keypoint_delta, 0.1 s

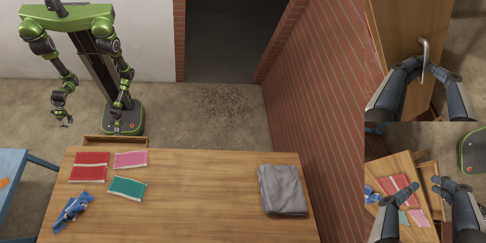R -863 1319 653, 1 98 -21, 18 21 96, 24, tips 0 -21 145, 12 20 146, -12 20 147. L -572 1611 674, -2 46 -89, 1 89 45, 0, tips 0 3 143, 12 -1 145, -12 0 145. Base. Camera 2293, 0 89 46, 100 0 0

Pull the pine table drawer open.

R500500501501501503499499494t500500500i500500500m500500500 L500498533500499500500499500t500479487i500516491m500517490 B500500500
